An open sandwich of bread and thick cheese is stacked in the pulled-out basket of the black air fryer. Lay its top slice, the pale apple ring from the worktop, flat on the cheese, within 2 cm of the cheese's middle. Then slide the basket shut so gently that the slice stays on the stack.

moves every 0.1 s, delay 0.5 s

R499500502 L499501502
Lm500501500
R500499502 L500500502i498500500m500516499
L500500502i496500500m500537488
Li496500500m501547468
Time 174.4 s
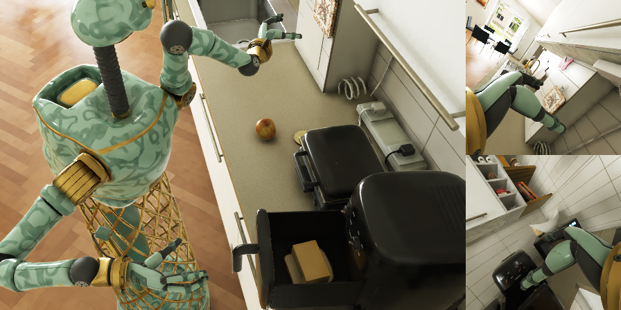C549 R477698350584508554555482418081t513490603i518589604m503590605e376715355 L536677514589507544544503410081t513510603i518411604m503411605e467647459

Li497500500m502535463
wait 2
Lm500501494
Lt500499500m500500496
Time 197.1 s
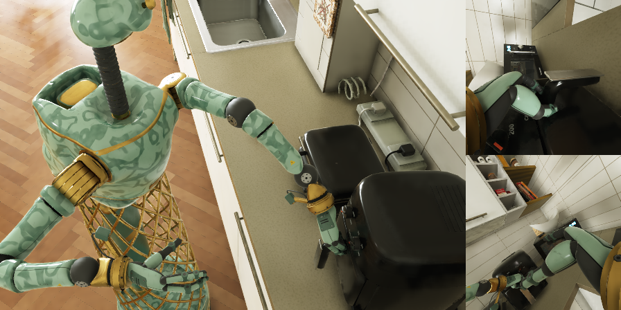C549 R477698350584508554555482418081t513490603i518589604m503590605e376715355 L564744383561579497502502600013t517479605i515446606m505462553e502686440

L480481503t498511500m500501507e490481501
L478480502m500500505e487480501
L478480502m500500504e484481499
L479482502e483483498
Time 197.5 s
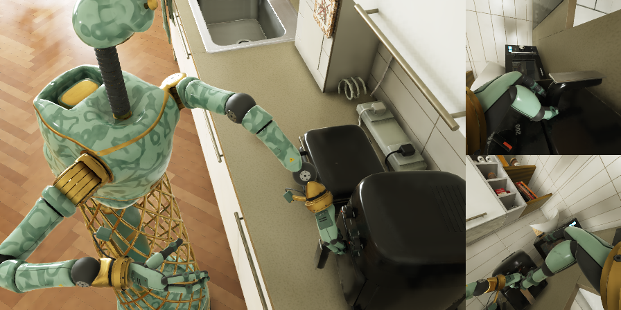C549 R477698350584508554555482418081t513490603i518589604m503590605e376715355 L562741382561579497502502600019t515484604i513442605m505462553e502683441

L481485502e484487497
L486488502e487491497
L489491502e490495497
L494496503e495499497
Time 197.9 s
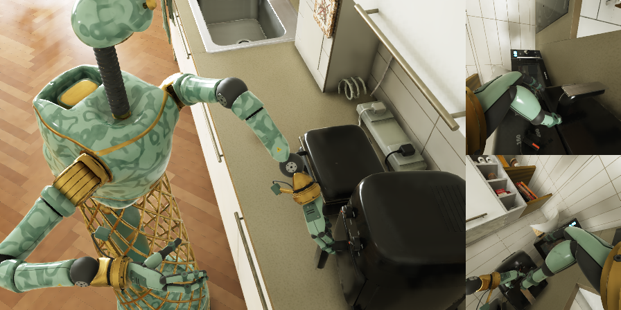C549 R476697350584508554555482418081t513490603i518589604m503590605e375715356 L554732382562579497502502600040t513496604i513425606m505464561e497672443

L498499503e498502497
Le500503496
hold
hold
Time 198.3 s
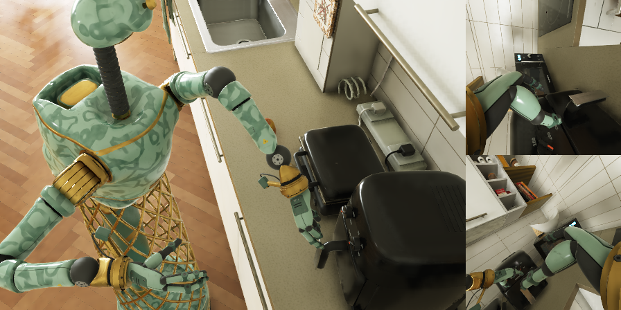C549 R476698350584508554555482418081t513490603i518589604m503590605e376715355 L546725382561579497502502600040t513497604i513425606m505464562e489664443

hold
hold
hold
L498500502
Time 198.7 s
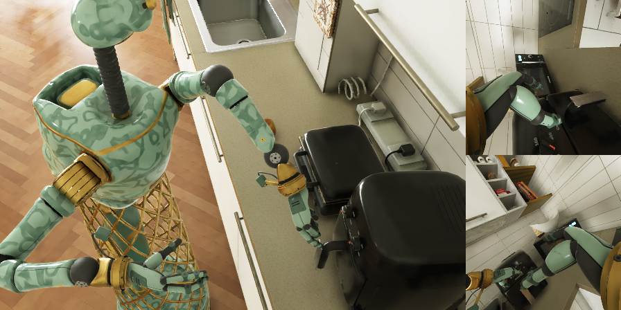C549 R477698350584508554555482418081t513490603i518589604m503590605e376715355 L546725382561579497502502600040t513497604i513425606m505464562e489664443

hold
hold
hold
hold
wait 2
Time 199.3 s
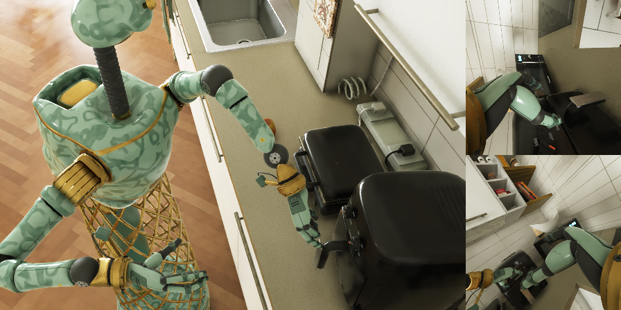C549 R477698350584508554555482418081t513490603i518589604m503590605e375715355 L545725382561579497502502600040t513497604i513425606m505464562e489664443

hold
hold
hold
hold
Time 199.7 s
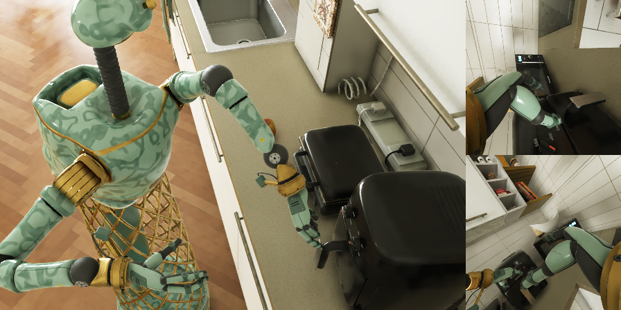C549 R477698350584508554555482418081t513490603i518589604m503590605e376715355 L545725382561579497502502600040t513497604i513425606m505464562e489664443

hold
hold
hold
hold
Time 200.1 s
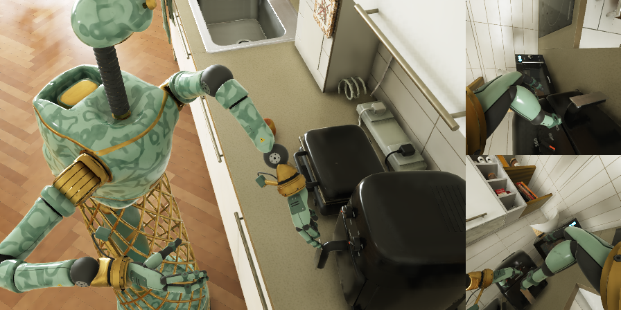C549 R477698350584508554555482418081t513490603i518589604m503590605e376715355 L545725382561579497502502600040t513497604i513425606m505464562e489664443

done
